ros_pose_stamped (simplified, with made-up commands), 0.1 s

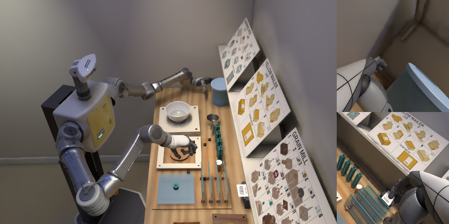R 623 -97 352, 14 10 -99, 80 57 17, 40, tips 14 23 134, 26 79 135, 7 79 135, -11 44 71. L 529 823 88, 84 -50 -23, -51 -86 0, 104, tips 6 39 115, 25 -142 111, 6 -142 113, -11 -143 108. Base. Camera 977 -1055 1432, -31 71 -63, 93 36 -6
right_pose: {position: {x: 0.6226, y: -0.0972, z: 0.3523}, orientation: {x: 0.458, y: 0.885, z: 0.077, w: 0.039}}
right_gripper: {position: 0.0396}
right_thumb: {thumb_x: 0.0141, thumb_y: 0.0231, thumb_z: 0.1339}
right_index: {index_x: 0.0259, index_y: 0.0790, index_z: 0.1351}
right_middle: {middle_x: 0.0067, middle_y: 0.0788, middle_z: 0.1352}
right_ring: {ring_x: -0.0107, ring_y: 0.0437, ring_z: 0.0710}
left_pose: {position: {x: 0.5288, y: 0.8231, z: 0.0884}, orientation: {x: 0.755, y: -0.207, z: 0.599, w: 0.167}}
left_gripper: {position: 0.1037}
left_thumb: {thumb_x: 0.0057, thumb_y: 0.0392, thumb_z: 0.1146}
left_index: {index_x: 0.0246, index_y: -0.1421, index_z: 0.1115}
left_middle: {middle_x: 0.0060, middle_y: -0.1424, middle_z: 0.1125}
left_ring: {ring_x: -0.0114, ring_y: -0.1434, ring_z: 0.1081}
base: {forward: 0.0000, left: 0.0000, turn_left: 0.000}

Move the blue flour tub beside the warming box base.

right_pose: {position: {x: 0.6226, y: -0.0973, z: 0.3522}, orientation: {x: 0.458, y: 0.885, z: 0.077, w: 0.039}}
right_gripper: {position: 0.0399}
right_thumb: {thumb_x: 0.0144, thumb_y: 0.0237, thumb_z: 0.1338}
right_index: {index_x: 0.0256, index_y: 0.0794, index_z: 0.1352}
right_middle: {middle_x: 0.0074, middle_y: 0.0782, middle_z: 0.1353}
right_ring: {ring_x: -0.0107, ring_y: 0.0437, ring_z: 0.0707}
left_pose: {position: {x: 0.5369, y: 0.8169, z: 0.0842}, orientation: {x: 0.755, y: -0.207, z: 0.599, w: 0.167}}
left_thumb: {thumb_x: 0.0058, thumb_y: 0.0387, thumb_z: 0.1146}
